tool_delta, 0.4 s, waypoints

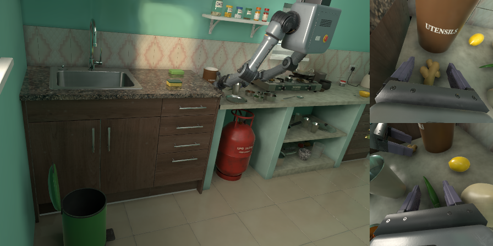R 509 656 2280, -80 57 -19, -23 0 97, 57. L 324 654 2165, -26 57 77, 95 0 32, 82. Base. Camera 1481, 6 41 91, 99 -13 0

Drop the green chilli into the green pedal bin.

R495500504499500500496 L494500505501500499492 B500500500
